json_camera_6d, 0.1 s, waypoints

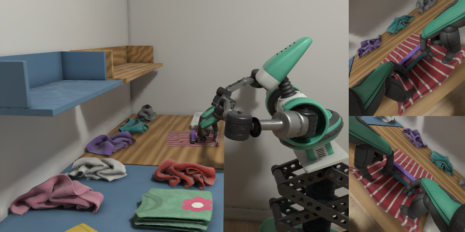R 183 83 1752, 10 99 9, -99 11 -13, 30, tips 15 24 124, 24 69 125, 7 69 125, -10 41 66, -21 39 60. L 173 112 1634, 12 93 35, 95 0 -32, 30, tips 15 -24 125, 24 -69 126, 6 -69 125, -10 -40 66, -22 -39 59. Base. Camera 511, 0 -97 -23
{"right": {"position": [0.183, 0.083, 1.752], "rotation": [0.136, 0.072, -0.988, -0.986, 0.110, -0.128], "gripper": 0.030, "thumb": [0.015, 0.024, 0.124], "index": [0.024, 0.069, 0.125], "middle": [0.007, 0.069, 0.125], "ring": [-0.010, 0.041, 0.066], "little": [-0.021, 0.039, 0.060]}, "left": {"position": [0.173, 0.112, 1.634], "rotation": [0.298, -0.368, 0.881, 0.947, -0.002, -0.321], "gripper": 0.030, "thumb": [0.015, -0.024, 0.125], "index": [0.024, -0.069, 0.126], "middle": [0.006, -0.069, 0.125], "ring": [-0.010, -0.040, 0.066], "little": [-0.022, -0.039, 0.059]}, "base": [0.000, 0.000, 0.000]}

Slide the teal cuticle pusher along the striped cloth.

{"right": {"position": [0.171, 0.082, 1.753], "rotation": [0.136, 0.072, -0.988, -0.986, 0.111, -0.128], "gripper": 0.030, "thumb": [0.015, 0.024, 0.124], "index": [0.024, 0.069, 0.125], "middle": [0.007, 0.069, 0.125], "ring": [-0.010, 0.041, 0.066], "little": [-0.021, 0.039, 0.060]}, "left": {"position": [0.160, 0.112, 1.635], "rotation": [0.298, -0.368, 0.881, 0.947, -0.002, -0.321], "gripper": 0.031, "thumb": [0.015, -0.023, 0.124], "index": [0.024, -0.069, 0.126], "middle": [0.006, -0.070, 0.125], "ring": [-0.010, -0.040, 0.065], "little": [-0.021, -0.039, 0.058]}, "base": [0.001, 0.000, 0.000]}
